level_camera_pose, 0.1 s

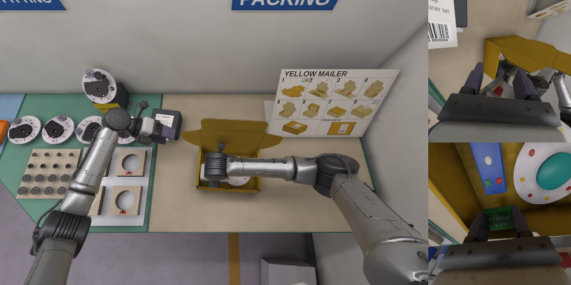R -3 765 153, -5 100 0, 100 5 -7, 45. L -169 664 282, 77 64 -4, 64 -77 -3, 58. Base. Head -11 69. Camera 833, 0 93 36, 100 0 0
R499691288495600500600505493045 L458666321577564496564423497058 B500500500 E500500

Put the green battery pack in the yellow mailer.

R499699288494600500600506493039 E499500
